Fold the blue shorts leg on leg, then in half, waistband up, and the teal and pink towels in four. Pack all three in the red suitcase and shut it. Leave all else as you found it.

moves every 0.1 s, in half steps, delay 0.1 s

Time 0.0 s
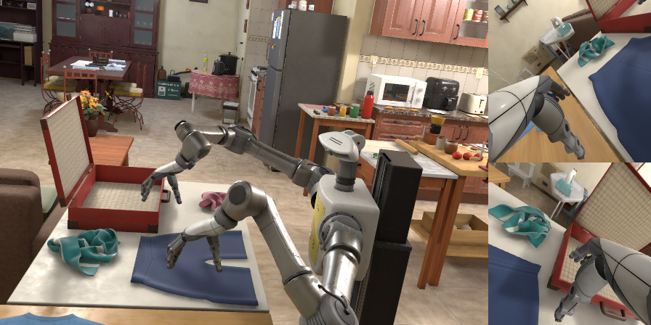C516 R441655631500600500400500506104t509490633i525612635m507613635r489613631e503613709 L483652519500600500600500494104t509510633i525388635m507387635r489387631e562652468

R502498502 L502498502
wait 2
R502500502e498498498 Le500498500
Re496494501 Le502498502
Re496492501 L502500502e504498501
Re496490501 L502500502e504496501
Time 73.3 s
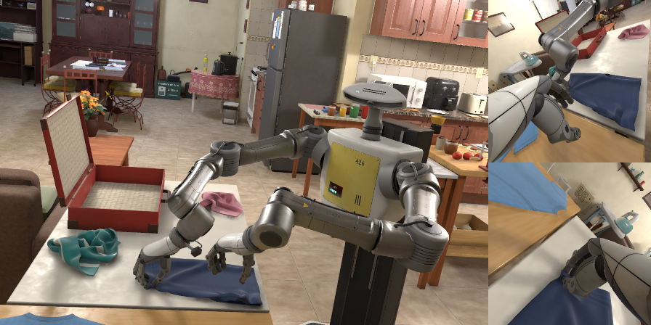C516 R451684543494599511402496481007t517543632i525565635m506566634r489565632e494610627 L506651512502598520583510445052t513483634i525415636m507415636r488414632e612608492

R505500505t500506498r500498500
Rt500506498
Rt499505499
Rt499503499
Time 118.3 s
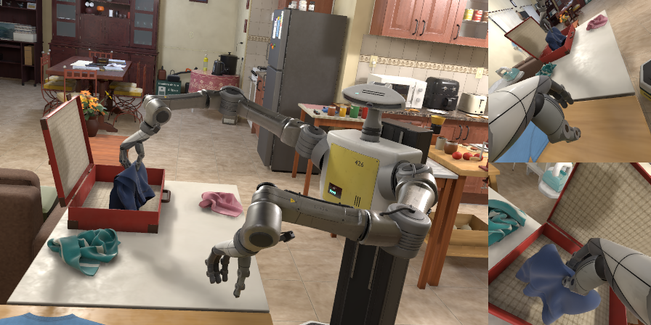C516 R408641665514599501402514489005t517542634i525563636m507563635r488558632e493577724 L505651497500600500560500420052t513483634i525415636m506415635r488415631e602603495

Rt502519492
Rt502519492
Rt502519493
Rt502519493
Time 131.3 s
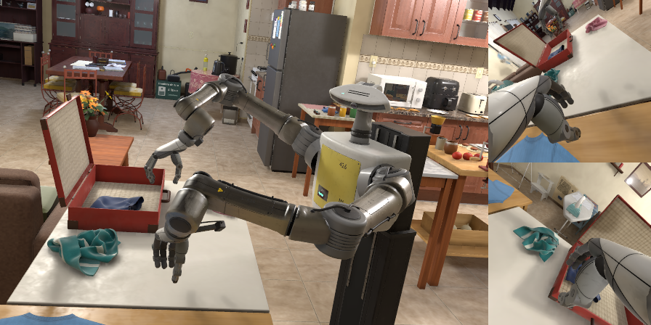C516 R444633621500600500401500489060t512513634i525589635m507589635r488589631e489563708 L467651508500600500542500409052t513483634i525415636m506415635r488415631e562603487

R527498470500490500500 B515506476
R525498470500492500500 B515506477
R525500472498492498500 B515506478
R525498472498492498500 B514506478
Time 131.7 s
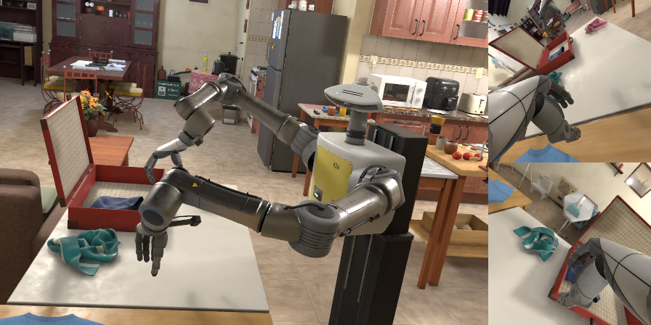C516 R444633621499600500401500489060t512513634i525589635m507589635r488589631e489563707 L454651513500600500536500407052t513483634i525415636m506415635r488415631e547603486

R523498475500492500500 B513506479
R522498477500492500500 B512506481
R520498478500492500500 B512505483
R518498480500494500500 B511504484
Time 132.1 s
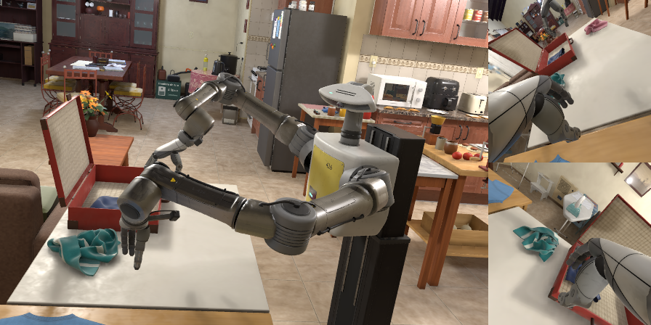C516 R444633621500600500401500489060t512513634i525589635m507589635r488589631e488563708 L443651519500600500530500405052t513483634i525415636m506415635r488415631e534603486

R517498482500494500500e494494483 B509504485
R515498485500494500500 B508504487
R514496487 B507503489
R512498489500498500500 B506502491
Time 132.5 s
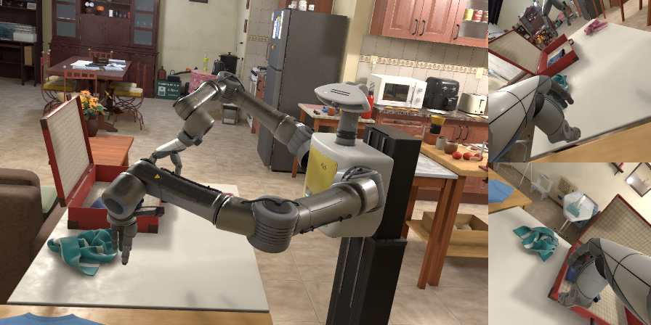C516 R443633621500600500401500489060t512513634i525589635m507589635r488589631e488561707 L435651524500600500526500403052t513483634i525415636m506415635r488415631e525603486

R509500492500498500500 B504502493
B503502496
R504498499500498500500
hold
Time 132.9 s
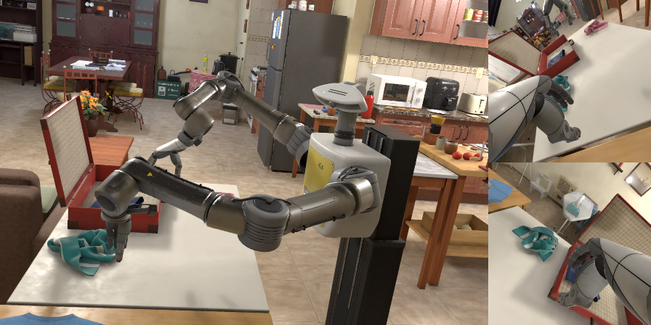C516 R443633622500600500401500490060t512513634i525589635m507589635r488589631e488561707 L432651526500600500524500403052t513483634i525415636m506415635r488415631e520603486

hold
R502498502
hold
hold
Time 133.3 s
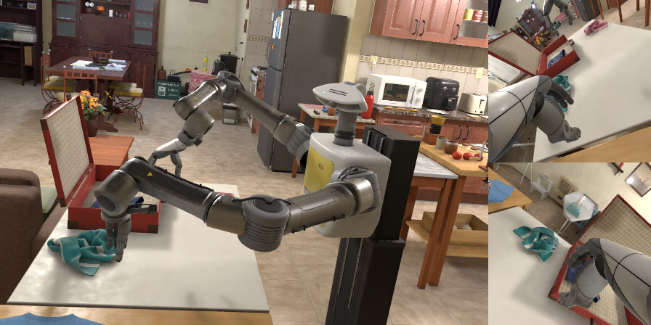C516 R443633621500600500401500489060t512513634i525589635m507589635r488589631e488561707 L432651526500600500524500403052t513483634i525415636m506415635r488415631e520603486

R493502493500498500500i500499500 L495498507500492500500
R483508487500494500500t500501500i500498500m500499500r500499500 L484498513502484502500
R474516481500490502500 L475500519502478502500
R469520476500488502500t500502500r500498500 L470504524502472502500m500501500
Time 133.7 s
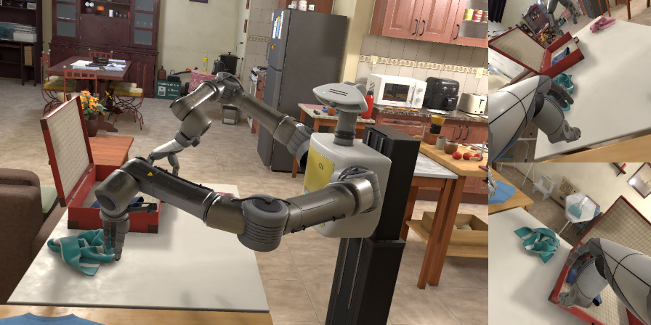C516 R441635619500600500401500486059t512513634i525588635m507588635r488589631e487562706 L429651527500600501531501405052t513483634i525415636m506415635r488415631e520603487

R466524474498486502500t500503500i500499500 L469504529502468502500
R467528476498486502500t500508500i500496500m500498500r500498500 L472506530502468502500
R467530478498486502500t500502500i500498500 L474508532500468502500
R467532476498486502500t500505500i500497500r500498500 L473508530501468504500t500499500i500501500r500501500
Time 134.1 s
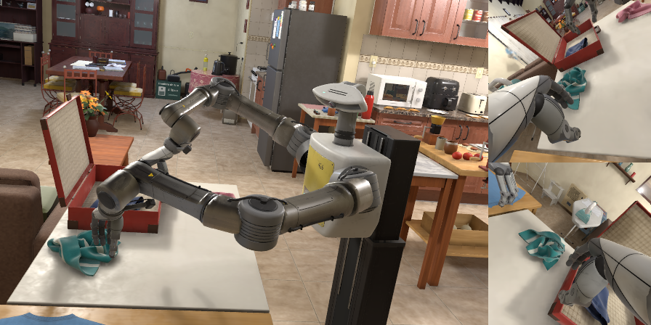C516 R433641614499600501403500476052t513518634i525585635m507587635r488587631e483567702 L422653533500600503552502415052t513483634i525415636m506416635r488415631e519604488

R467534476498486502500t500499500i500499500 L473510530501466504500e492496510
R469536478498484502500t500502500r500498500 L476512531500468502500
R469540480496484503500t500506500i500496500m500498500 L478516533500468502500t500499500m500501500r500501500
R469542480497484505500t500500501i500499500m500497500r500498500e481534479 L479520535501468504500i500501500r500501500
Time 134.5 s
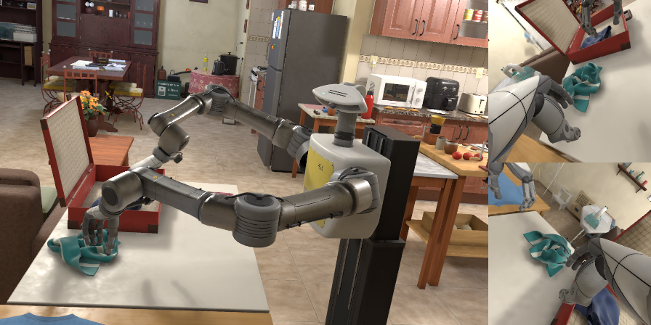C516 R425648609499600500406499465050t513519634i525584635m507586635r488585631e479573698 L416656539498600502571503430051t513483634i525416636m506416635r489415631e517603490

R469548480497484505500t500501500i500499500m500499500 L481524535501468504500
R469550480499484504500t500497500m500499500 L483528534501468504500t500498500i500501500m500501500r500501500
R474548485498486502500m500498500r500499500 L484530530500472502500
R479540486496488503500 L488524529500478502500
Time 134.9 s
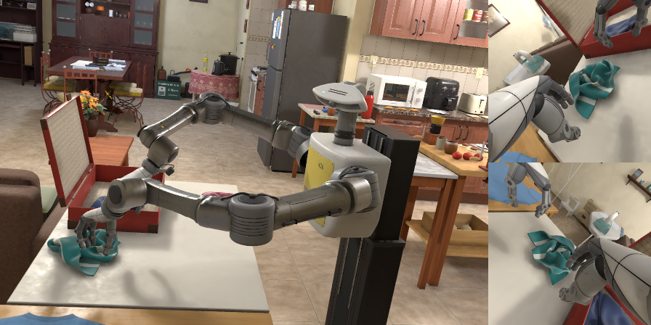C516 R418659604497600499411497454047t514520634i525582635m507584635r488584631e475581694 L411661546497600502586504449048t513481635i525417636m506417635r489417631e514605493

R486530491496490503500 L492518522500482502500
R493522493498492502500 L497512517500486502500
R497510496 L502506508
R500502498 L502502502
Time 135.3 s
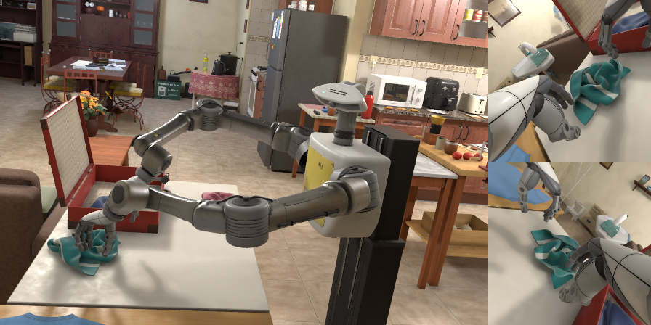C516 R415665602496600498415495448047t513519634i525582635m507582635r488583631e474587692 L409665551496600502591505460047t513481635i525417636m506417635r489417631e512608496

L502498500500500502500
L502498500
hold
hold
hold
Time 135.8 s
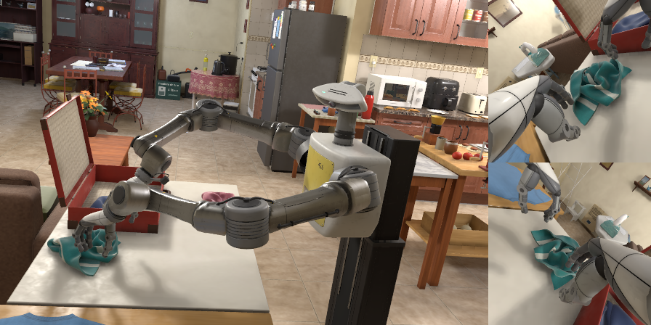C516 R414666602496600497415495448047t513519634i525582635m507582635r488583631e473588691 L409666550495600502591505460047t513481635i525417636m506417635r489417631e512608496

hold
L502498498
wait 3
R507502505r500498500 L502504502500502500500t500498499i500502499r500502500
R512508510500502500500t500505500i500498500m500499500r500495500 L502512502498506498500t500494499i500504499m500501500r500504500
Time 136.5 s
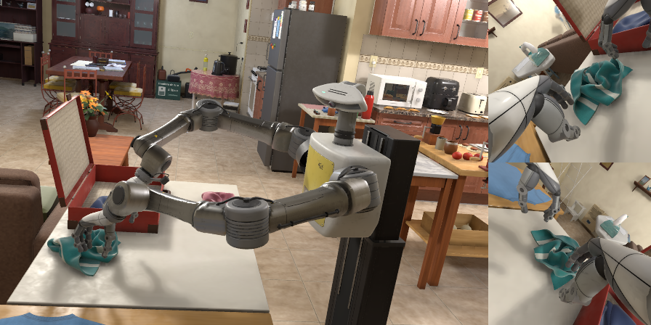C516 R415666602496600497414495448047t513519634i525582635m507582635r488583631e473587691 L409666550495600502591505460047t513480634i525417636m506417635r489417631e512608496

R517516515500506500500t500501500i500499500r500499500 L500520500498508498500t500499500i500502500r500501500
R520520516500506500500t501504500i500496500m500496500r500497500 L496524503500510498500t500497500i500504500m500505500r500503500
R517526515500506500500t501504500i500496500m500496500r500496500 L496530503500508498500r500503500
R515530511i500496500m500496500r500495500 L496530503500506500500t500497500i500503500m500505500r500504500
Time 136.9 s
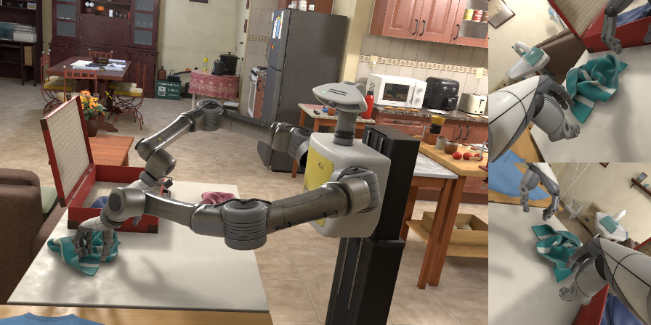C516 R418670605496600497413495451041t514523634i525580635m507579635r488579631e474588694 L408671550497600502589504454040t514477634i525422635m506420635r489420631e511610498

R509532504500502500500t501504500i500496500m500496500 L496528503500504500500t500497500m501500500
R502532500t500501500i500499500m500499500r500497500 L496524503t500492499i500504500m500501500r500502500
R498532498t500507499i500496500m500498500 L496522503t500499500i500501500m500501500r500501500
R495530497t500501500i500498500m500498500r500499500 L497522505t500497500i500502500m500503500
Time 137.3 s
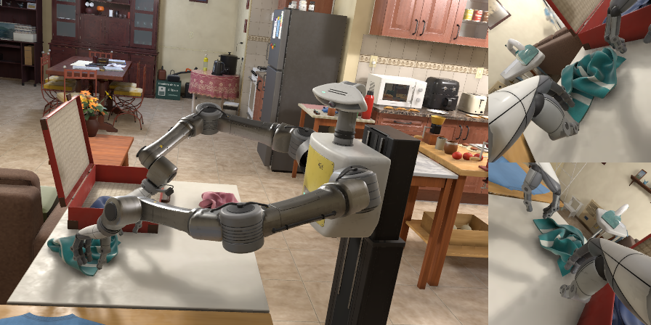C516 R418677606496600497412495453033t515527634i525576635m507576635r488574631e474591694 L407677551497600502588503452031t515471634i525425635m506423635r489424631e510614501

R486518491t500503500m500499500 L497514505t499503500i500499500m500501500
R476506484t500508498i500496499m500497499r500496500 L498506502
R472500483t499500500i501500500m500500501r500499500 L500504500
R474502485t499497501i500500501m500500501r500501500 L502508500
